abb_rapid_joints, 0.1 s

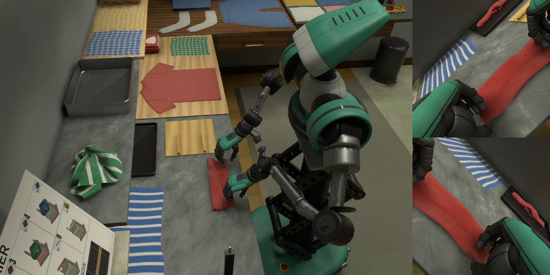R joints 19 44 -57 133 4 -77 56, 360 -73 48, 2 0 -100, 98 22 2, 23, tips 15 28 124, 21 66 126, 4 66 125, -13 67 122, -28 68 109. L joints 27 61 -64 139 9 -72 68, 349 128 53, 1 -1 -100, -99 16 -1, 23, tips 15 -28 125, 21 -66 125, 4 -66 125, -13 -66 122, -28 -68 109. Torso joints 288. Base. Camera 538 1084 1210, -6 -75 -66, -100 8 0
T_ROB_R: MoveAbsJ [18.8,44.3,-56.5,133.3,3.7,-77.0,56.1], vmax, fine, tool0;
T_ROB_R: g_MoveTo 23.1;
T_ROB_R: Set_thumb [14.7,27.8,124.4];
T_ROB_R: Set_index [21.2,65.8,125.6];
T_ROB_R: Set_middle [4.1,65.8,125.1];
T_ROB_R: Set_ring [-12.6,66.7,121.5];
T_ROB_R: Set_little [-27.6,68.5,109.3];
T_ROB_L: MoveAbsJ [27.0,60.7,-63.9,138.7,9.3,-71.6,68.1], vmax, fine, tool0;
T_ROB_L: g_MoveTo 23.2;
T_ROB_L: Set_thumb [14.7,-27.7,124.7];
T_ROB_L: Set_index [21.0,-65.7,125.4];
T_ROB_L: Set_middle [4.4,-66.0,125.1];
T_ROB_L: Set_ring [-12.5,-66.5,121.6];
T_ROB_L: Set_little [-27.5,-68.4,109.4];
Set_torso [287.8];
Set_base [0.0,0.0,0.0];

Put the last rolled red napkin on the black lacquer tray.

T_ROB_R: MoveAbsJ [20.8,41.1,-56.3,132.5,4.8,-81.0,55.5], vmax, fine, tool0;
T_ROB_R: g_MoveTo 28.4;
T_ROB_R: Set_thumb [14.8,25.5,124.4];
T_ROB_R: Set_index [21.2,68.0,125.6];
T_ROB_R: Set_middle [4.1,67.9,125.1];
T_ROB_R: Set_ring [-12.6,68.8,121.5];
T_ROB_R: Set_little [-27.6,70.7,109.3];
T_ROB_L: MoveAbsJ [29.2,65.1,-61.6,139.4,16.2,-67.8,64.4], vmax, fine, tool0;
T_ROB_L: g_MoveTo 26.5;
T_ROB_L: Set_thumb [14.7,-26.0,124.7];
T_ROB_L: Set_index [21.0,-67.8,125.4];
T_ROB_L: Set_middle [4.4,-67.5,125.1];
T_ROB_L: Set_ring [-12.5,-68.3,121.6];
T_ROB_L: Set_little [-27.6,-70.4,109.4];
Set_base [-0.1,0.0,0.0];
